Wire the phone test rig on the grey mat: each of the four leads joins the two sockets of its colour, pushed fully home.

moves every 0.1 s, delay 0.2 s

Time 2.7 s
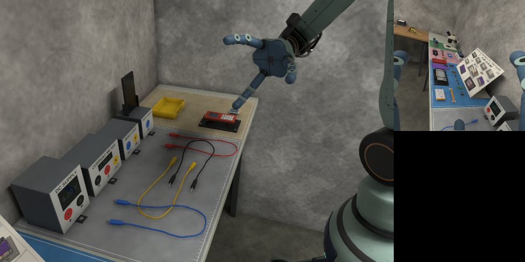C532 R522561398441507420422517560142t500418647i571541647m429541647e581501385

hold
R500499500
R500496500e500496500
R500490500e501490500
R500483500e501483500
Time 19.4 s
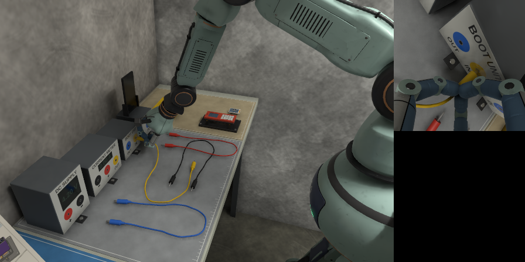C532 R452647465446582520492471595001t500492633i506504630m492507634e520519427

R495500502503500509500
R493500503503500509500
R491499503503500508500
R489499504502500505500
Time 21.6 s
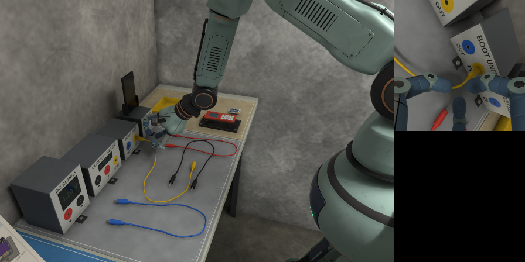C532 R460640458433572515483465592022t500481633i516510633m483509633e525513429

R513499486500476500500
R512499487500476500500
R511500487501476499500
R511501487501476499500
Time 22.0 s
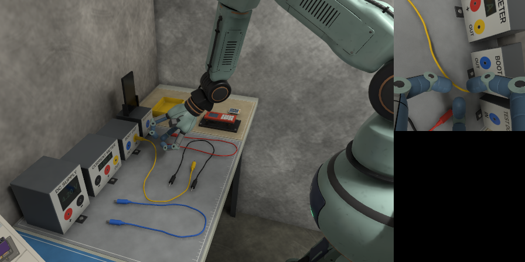C532 R466638450431572492453464581022t500481633i516509633m483509633e530511433

R510501488501476498500
R510501489502476498500
R508501489503477498500
R508502488503477497500
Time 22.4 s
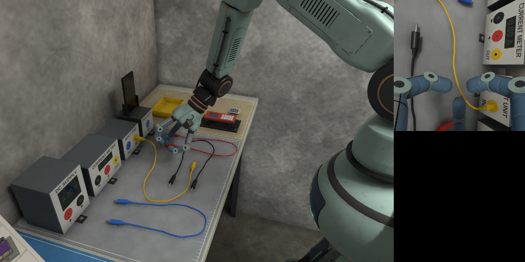C532 R471638444439574470427464558022t500481633i516509633m483509633e532512436

R508503487503476496500
R507504488503477496500
R507505488503477496500
R507506489504478495500
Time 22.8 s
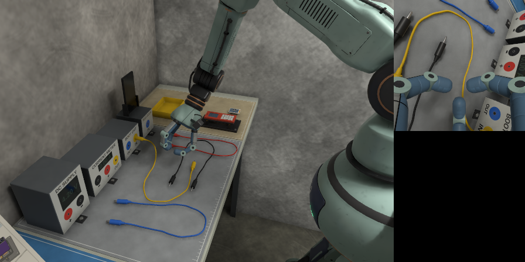C532 R475639438458578454409465524022t500481633i517509633m483509633e530514436

R505509490504479495500
R503510493504482496500
R501507496502490497500
R500502499501497499500
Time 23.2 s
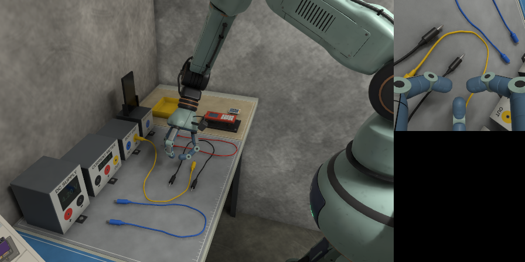C532 R478642433477583448405470495022t500481633i517509633m483509633e527517434

hold
hold
R498507495500499500500t500504500i496498500m504498500
R496515491t500502499i497499499m503499499
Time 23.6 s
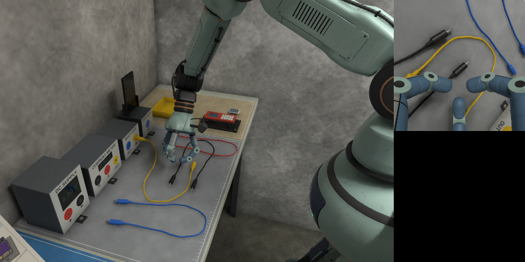C532 R479644432484584449405473486022t500481633i517509633m483509633e525518433

R495518490500499500500t500504500i497498500m504498500
R496517491500499500500t500502499i498499499m503499499
R498515494500499500500t500502500i499499500m501499500
R500513497t500501499i497498499m503498499
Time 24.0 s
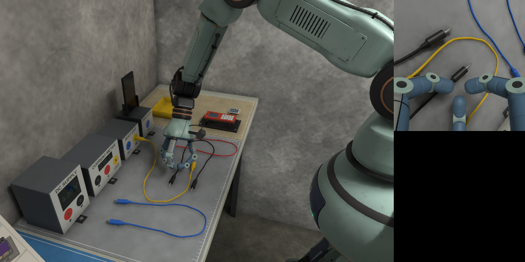C532 R478649429484584448405473485016t500484632i514508632m486508632e522522432

R500510500t500499500i500500501m500499500
R500508500t500500501m500500501
R500505500t500500501m499501501
hold
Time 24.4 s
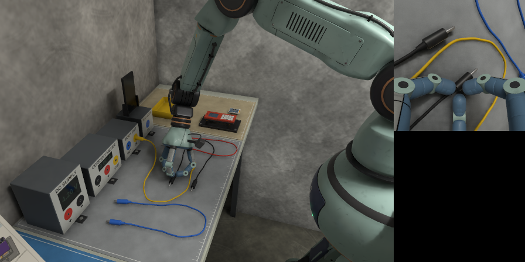C532 R477655428485584448405473484011t500485632i512507632m488506632e520527433

hold
hold
Rt500505500i501501501m504497500
hold
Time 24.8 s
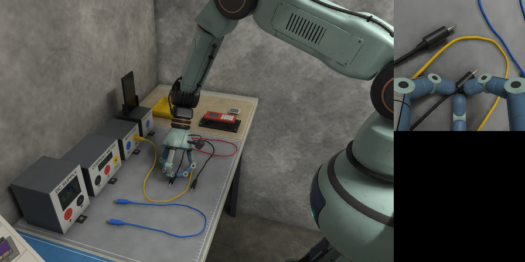C532 R477655428485584448405473484013t500485633i513507632m488507633e520527433

Rt500499500m504497500
Rt500498500m505497500
Rt500502499i499498500m502499498
Rt500505498i496497498m504498496
